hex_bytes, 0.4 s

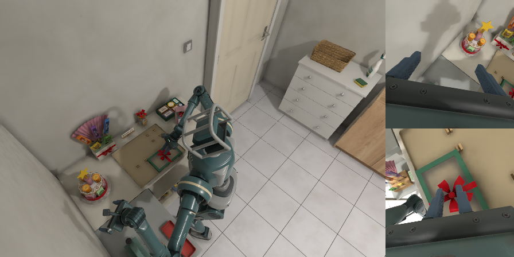R -168 1406 860, -51 81 -29, -49 0 87, 25. L -346 1059 311, -71 67 22, 30 0 96, 110. Base. Camera 1494, 2 80 60, 100 -2 0

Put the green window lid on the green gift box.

7E77EE82C800800800C5C800800800800800800000800800800
